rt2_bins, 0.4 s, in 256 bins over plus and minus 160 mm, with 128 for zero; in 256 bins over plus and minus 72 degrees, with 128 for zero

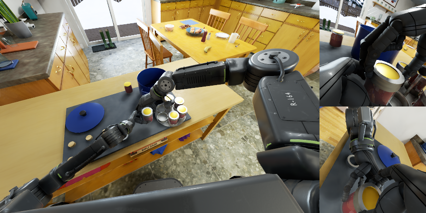R 457 14 128, 0 -1 -100, 3 100 -1, 48, tips 13 9 105, 20 70 105, 6 71 106, -8 36 47, -18 35 43. L 457 18 83, 16 -87 -46, -98 -19 0, 47, tips 12 -10 105, 20 -70 105, 5 -70 105, -8 -34 55, -18 -33 49. Base. Camera 130 -9 582, 61 -8 -79, -12 -99 0

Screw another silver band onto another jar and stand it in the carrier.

0 128 129 127 128 128 70 149 128 128 128 128 128 128 128 128 128 128 128 128 128 128 128 127 128 128 128 128 162 156 127 137 132 128 125 129 128 125 129 128 128 126 129 128 126 128 128 128
